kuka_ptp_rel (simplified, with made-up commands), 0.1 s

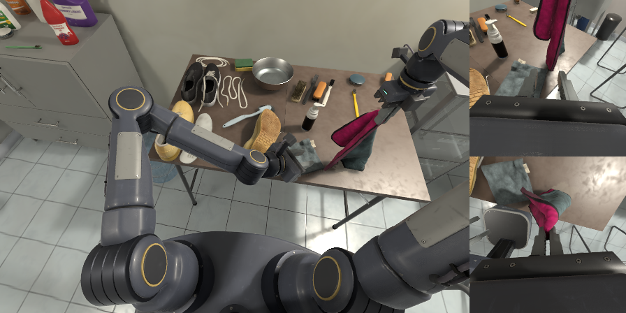R joints 12 21 0 81 -20 74 -22, 481 -370 1023, 0 0 -100, 26 -97 0, 6. L joints 9 77 57 120 26 -46 85, 408 -182 908, 46 -75 -47, -85 -53 0, 36. Torso joints 494. Camera 41 5 1493, 52 4 -85, 8 -100 0

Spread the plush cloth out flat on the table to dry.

R: PTP_REL {A1 -0.65, A2 -0.61, A3 0.18, A4 -1.45, A5 0.05, A6 2.22, A7 0.06}
R: GRIP(5.2)
L: PTP_REL {A1 -2.61, A2 1.22, A3 0.01, A4 -2.00, A5 0.47, A6 -0.85, A7 0.16}
